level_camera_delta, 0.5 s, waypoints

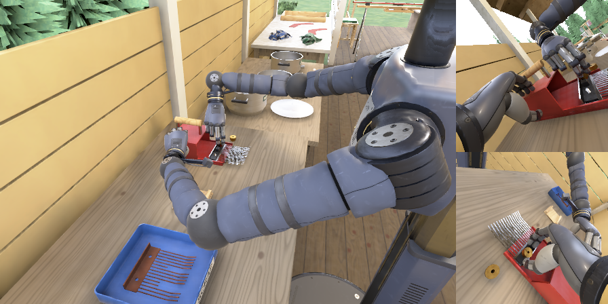R -31 579 917, 1 100 -3, 2 -3 -100, 33, tips 14 22 124, 24 71 125, 6 71 125, -10 40 66, -21 39 60. L -159 561 844, -5 69 72, 4 72 -69, 48, tips 15 -15 124, 21 -79 126, 4 -78 125, -13 -79 122, -28 -81 110. Base. Camera 628, 0 57 82, 100 0 0

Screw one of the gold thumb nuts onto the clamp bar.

R498506501500502501490t501506500i500495500m500495500r500500500l500500500 L499517500496500499485t500500500i500501500m500520496r500500500l500500500 B500500500
